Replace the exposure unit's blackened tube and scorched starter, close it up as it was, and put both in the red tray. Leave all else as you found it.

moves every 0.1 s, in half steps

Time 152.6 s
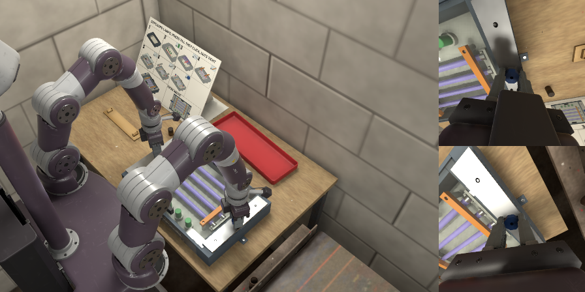C549 R513794428501600501530500405027e489675405 L444794498501600500471500596028e422674476

hold
hold
R500498500500546500500 L499498497500546500500
R500498500500592500500 L499500497500592500500
R500498500500612500500 L499498497500612500500
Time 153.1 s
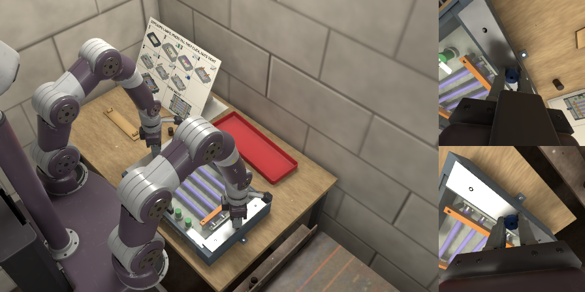C549 R513794428501600501499501400027e489675405 L444794498501600500502500600028e422674476

R500498500500614500500 L499498497500612500500
R500498500500614500500 L498498499500612500500
R500498500500614500500 L498498499500614500500
R500498500500614500500 L498500499500614500500
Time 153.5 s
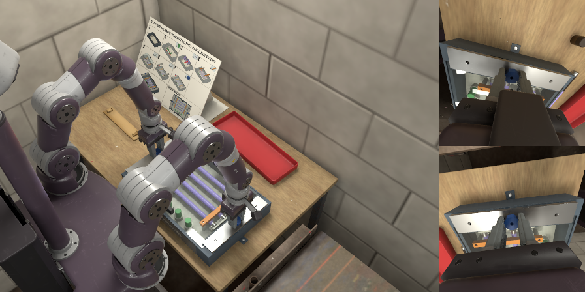C549 R513794428501600500426501433027e489675405 L444794498500600500575500566028e422674476

R498498499500614500500 L498500499500614500500
R498498499500614500500 L500498500500614500500
R498498499500612500500 L500498500500612500500
R498498499500612500500 L500498500500612500500
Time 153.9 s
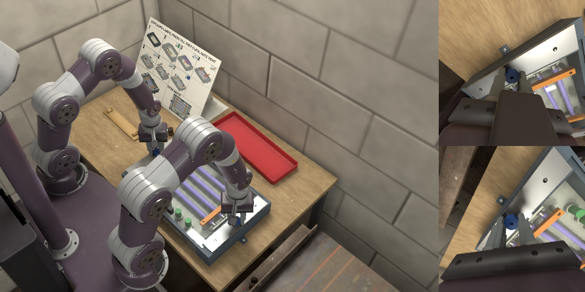C549 R513794428501600500400501508027e489675405 L444794498500600500600500491028e422674476

R498498499500614500500 L500500500500614500500
R498498499500614500500 L500500500500614500500
R498498499500614500500 L501500498500614500500
R498498499500612500500 L501500498500612500500
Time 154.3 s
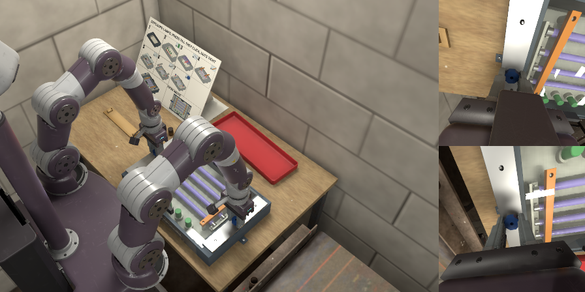C549 R513794428500600500438500578027e489675405 L444794498500600500561500421027e422674476

R498498499500612500500 L501498498500614500500
R498498499500614500500 L501498498500614500500
R498498499500614500500 L501500498500612500500
R498498499500614500500 L501500498498612499500
